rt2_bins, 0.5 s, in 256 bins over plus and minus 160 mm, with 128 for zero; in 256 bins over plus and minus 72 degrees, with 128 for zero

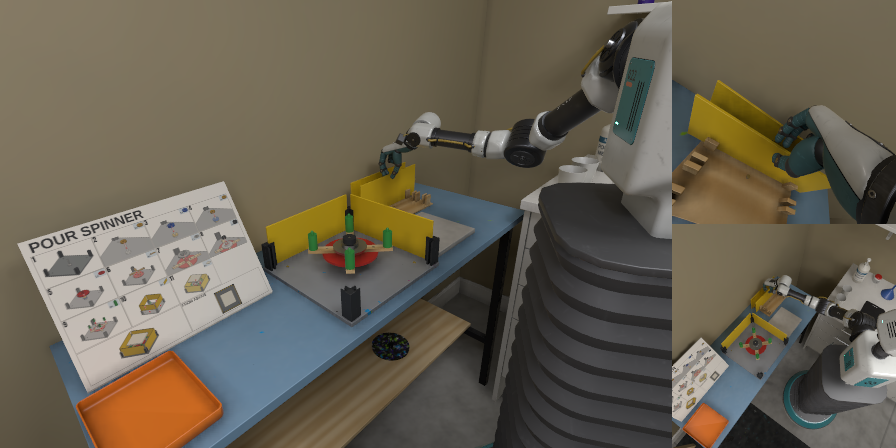R 521 -631 131, 14 -8 -99, 86 -48 16, 15, tips 15 32 125, 24 62 126, 7 62 125, -10 41 66, -22 39 59. Base. Camera 303 660 573, 28 -85 -44, -96 -29 -5

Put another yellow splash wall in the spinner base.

0 128 128 121 128 128 128 232 128 133 128 128 122 128 128 124 128 128 128 128 128 128 128 128 128 128
